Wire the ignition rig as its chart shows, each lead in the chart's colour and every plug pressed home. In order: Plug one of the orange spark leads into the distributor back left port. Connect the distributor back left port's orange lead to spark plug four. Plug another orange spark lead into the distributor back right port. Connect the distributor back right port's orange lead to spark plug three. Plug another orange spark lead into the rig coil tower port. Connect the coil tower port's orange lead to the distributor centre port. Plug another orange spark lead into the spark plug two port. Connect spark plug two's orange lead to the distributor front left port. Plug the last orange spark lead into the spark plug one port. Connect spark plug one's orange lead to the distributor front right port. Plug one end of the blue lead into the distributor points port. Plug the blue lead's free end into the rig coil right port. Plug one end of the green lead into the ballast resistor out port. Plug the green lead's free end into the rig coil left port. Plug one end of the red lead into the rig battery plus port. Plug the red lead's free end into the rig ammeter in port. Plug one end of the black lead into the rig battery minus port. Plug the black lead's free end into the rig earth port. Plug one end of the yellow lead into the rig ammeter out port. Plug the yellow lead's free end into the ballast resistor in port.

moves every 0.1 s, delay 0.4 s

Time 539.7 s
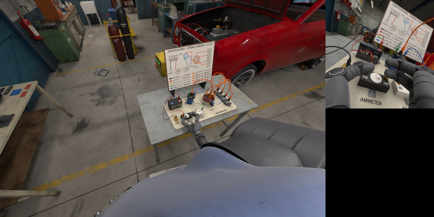C552 R553695390474507596589464527023t500477659i515522660m485522660e649645238

B494459479
B494456477
B494453476
R498499499 B494452476
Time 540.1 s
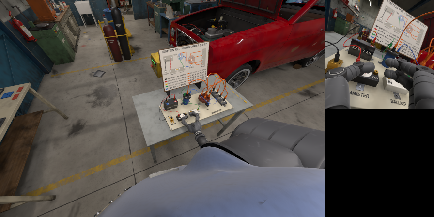C552 R554695390474507596589464527023t500477659i515522660m485522660e650645239

B493453476
B494457478
B495461480
B496466483
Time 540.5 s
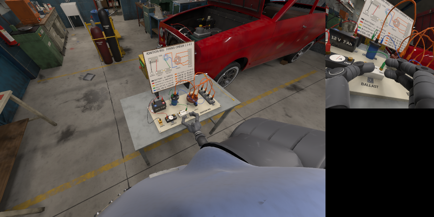C552 R553695390474507596589464527023t500477659i515522660m485522660e649645238

B496473486
B497481490
B498489494
hold
